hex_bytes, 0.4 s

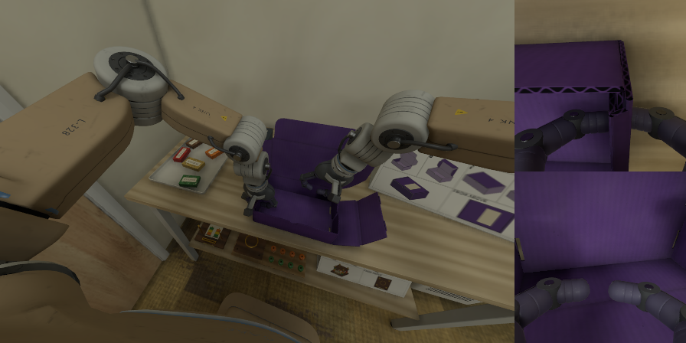R 174 423 336, -19 94 27, -92 -27 28, 14, tips 0 -16 130, 0 14 131. L 21 498 328, 14 98 16, -94 8 33, 4, tips 0 24 131, 0 3 127. Base. Head 19 45. Camera 518, 0 71 70, 100 0 0

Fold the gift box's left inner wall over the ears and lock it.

7F0CE18EA4B877C7B1FD780083A8018007BA80183274F80B8117FD829FFF8007F37F880081A7D2800800800800800
